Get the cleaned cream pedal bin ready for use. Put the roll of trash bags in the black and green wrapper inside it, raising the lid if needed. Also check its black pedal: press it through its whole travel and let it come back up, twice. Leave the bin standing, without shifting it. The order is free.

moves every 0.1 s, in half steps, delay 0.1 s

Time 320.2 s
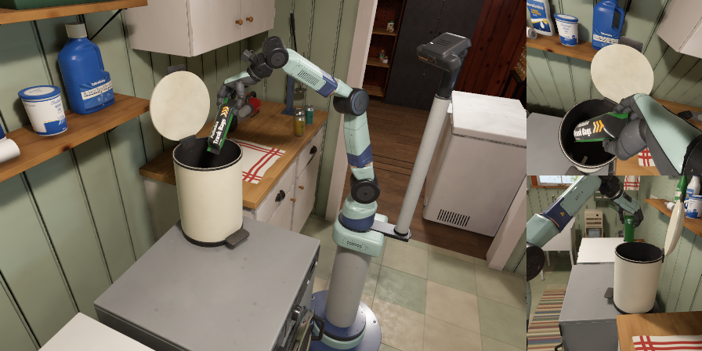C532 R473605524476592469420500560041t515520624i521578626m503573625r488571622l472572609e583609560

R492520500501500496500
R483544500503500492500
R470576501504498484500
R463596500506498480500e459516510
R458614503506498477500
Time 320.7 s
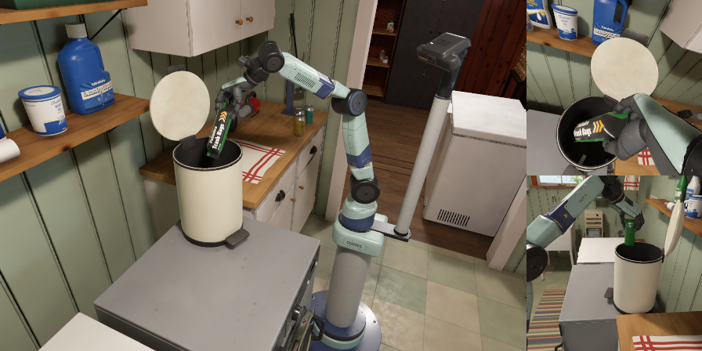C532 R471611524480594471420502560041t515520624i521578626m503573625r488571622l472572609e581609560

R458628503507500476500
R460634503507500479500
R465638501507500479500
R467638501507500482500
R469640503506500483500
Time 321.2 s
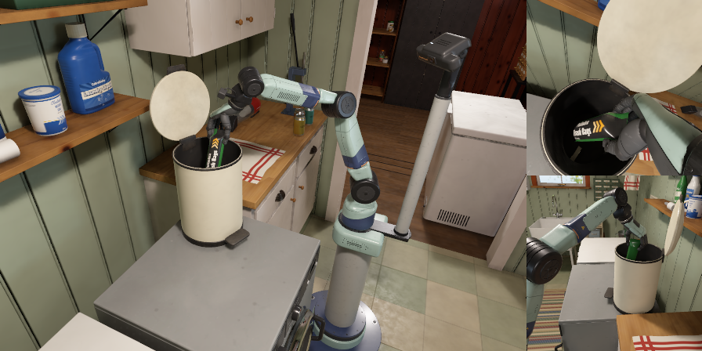C532 R463637524495597475421511560041t515520624i521578626m503573625r488571622l472572609e572613561

R472638503504500484500e456524510
R473636504504500484500e455526511
R476628504503500486500e453528510
R479618504504500487500e458526506
R482604504501500490500
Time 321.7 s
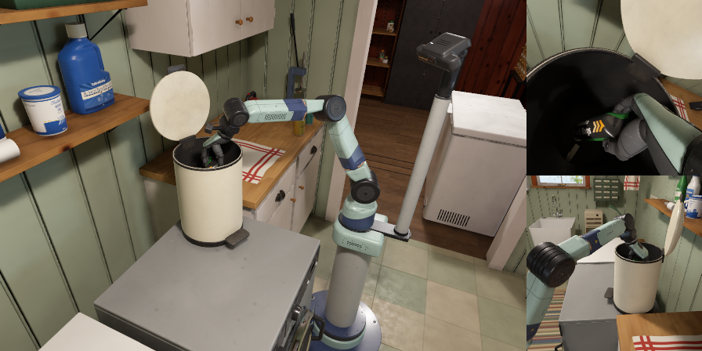C532 R457665525507598479422518560041t515520624i521578626m503573625r488571622l472572609e563618563

R486594503503500492500
R489580503501500493500
R490568501
R493550501
R496536501
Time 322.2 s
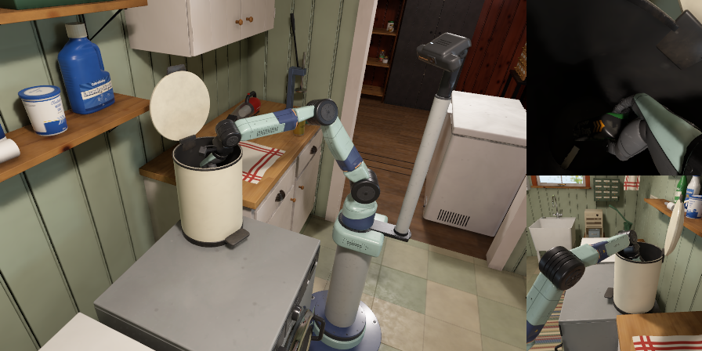C532 R455684526513597481424522561041t515520624i521578626m503573625r488571622l472572609e557622563

R499520501501500499500
hold
hold
hold
Rt502522495i499484497m501494499
R501500499t501508499i500494500m501498500
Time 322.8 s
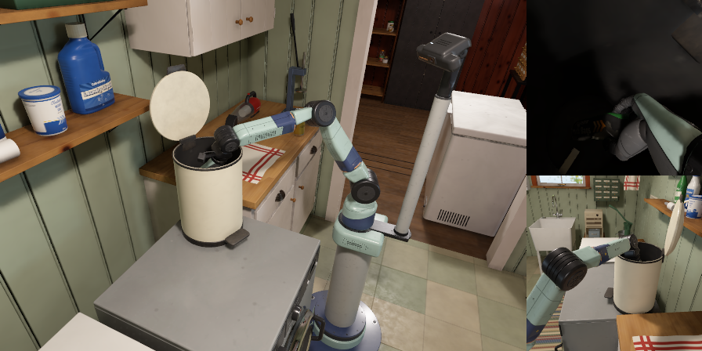C532 R454688526514597482424522561041t515520624i521578626m503574625r488571622l472572609e555623563

Rt500499500i500501500m500501500r500501500l500501500
R501498499t500497500i500503500m500503500r500504500l500504500
R500496500t500496500i500505500m500505500r500506500l500506500
R500492500t501482499i500517499m500517499r500515501l500516500
R500478497500498503500t501473499i500525498m501528499r500526500l500523496
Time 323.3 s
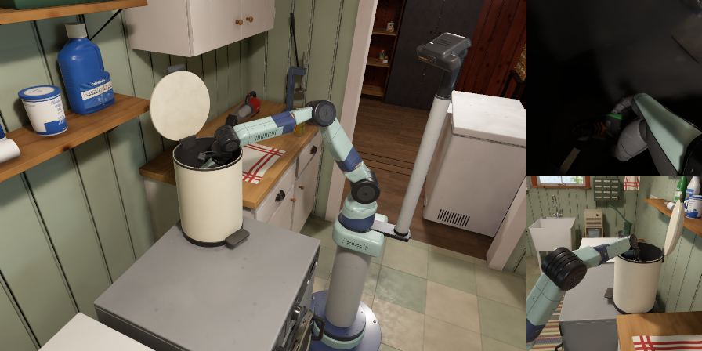C532 R454688526514597482424522561050t514516624i521583626m503578626r488575622l472577610e556623563

R503460494501496507500t501474498i500520498m501527499r500524500l501520494
R506430492503494511500t500485499m501516500r501517499l500514494
R507406490503492514500t500494499m500505500r500511499
R511384492504492516500r500506499l499506497e540474497
R514370494504490518500e545472500
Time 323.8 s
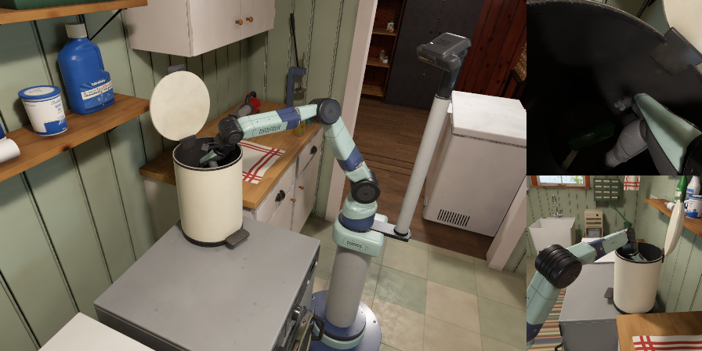C532 R455674524507598483420516558096t515488623i521606624m504607625r488606622l472602604e561619562

R520364500506490520500e554470500
R527364504506488523500e559468500
R535366510506488523500
R545368514506488523500
R555374518506490523500
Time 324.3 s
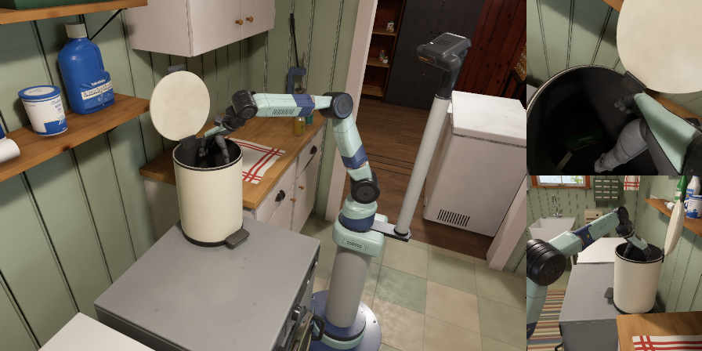C532 R460647526494599487415501552096t515488623i521606624m504607625r488607621l472604602e573612562

R568378517506488523500
R582388517507490521500
R592396513507488521500
R598410507508490520500
R595422504508490520500
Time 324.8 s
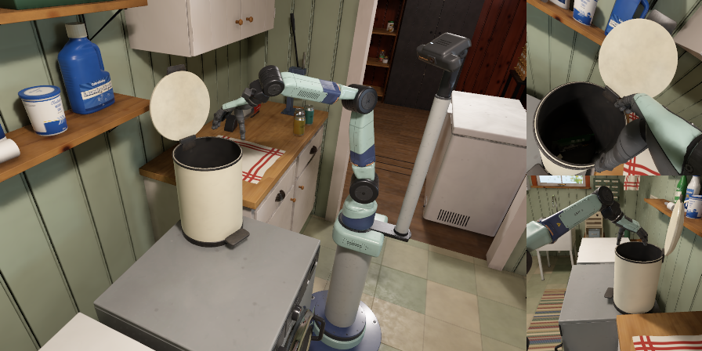C532 R474626529481598490412487545096t515488623i521606624m504607625r488607621l472604602e591606561

R582436503507492516500
R566448504507494513500
R548462503504496510500
R533476501
R518486501
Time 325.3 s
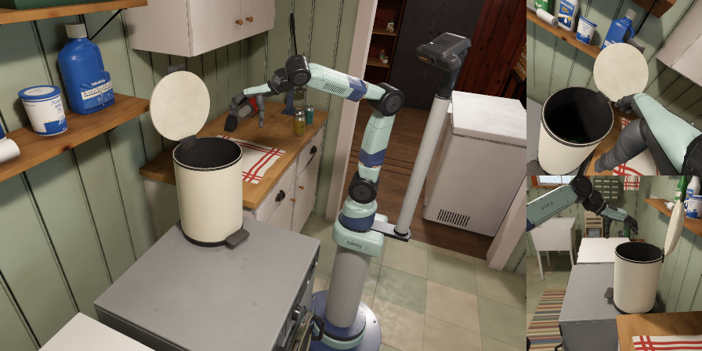C532 R488614530470595493412475540096t515488623i521606624m504607625r488607621l472604602e615604554

hold
hold
hold
hold
hold
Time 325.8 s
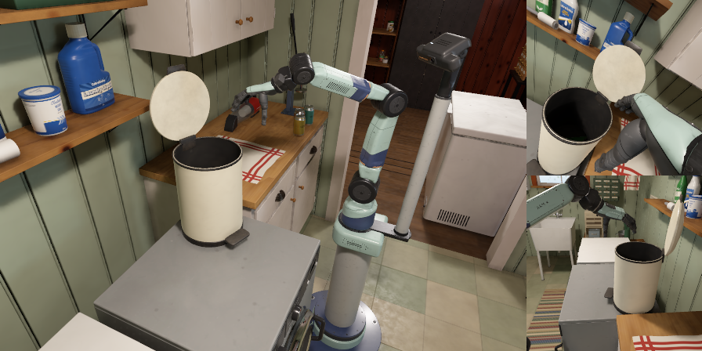C532 R490613530470595493412475540096t515488623i521606624m504607625r488607621l472604602e616604553

hold
hold
hold
hold
hold
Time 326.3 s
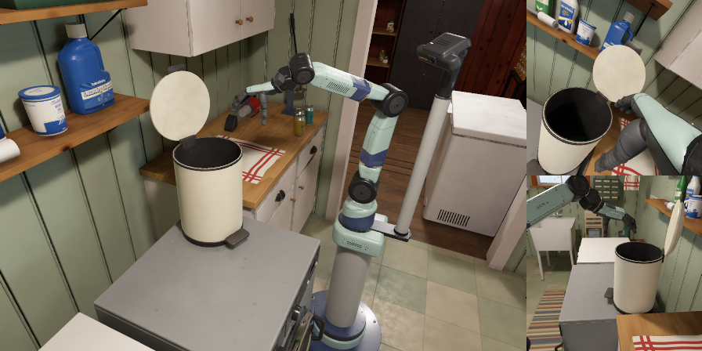C532 R489613530470595493412475540096t515488623i521606624m504607625r488607621l472604602e616604553

hold
hold
hold
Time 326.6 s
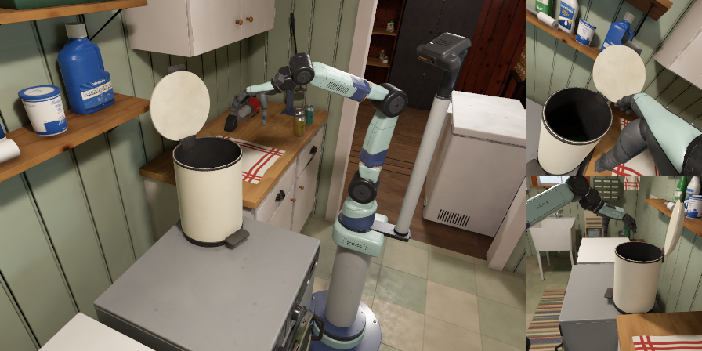C532 R489613530470595493412475540096t515488623i521606624m504607625r488607621l472604602e616604553

hold
hold
hold
hold
hold
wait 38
done
